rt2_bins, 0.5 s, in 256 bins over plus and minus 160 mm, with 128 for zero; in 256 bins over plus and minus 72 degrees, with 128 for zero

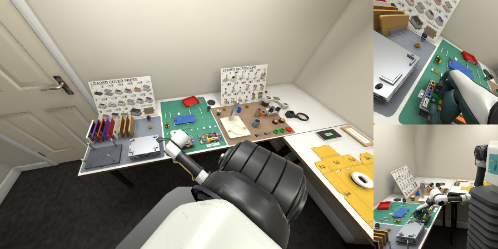R 411 -322 811, 7 10 -99, 80 -60 -1, 29, tips 16 16 107, 16 77 107, 6 44 74, -10 40 66, -21 39 60. Base. Head -47 49. Camera 48 -61 1505, 45 -48 -76, -73 -69 1

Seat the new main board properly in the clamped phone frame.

0 128 128 127 128 128 128 197 129 132 128 128 124 129 128 128 128 128 128 128 128 128 128 128 128 128 128 128
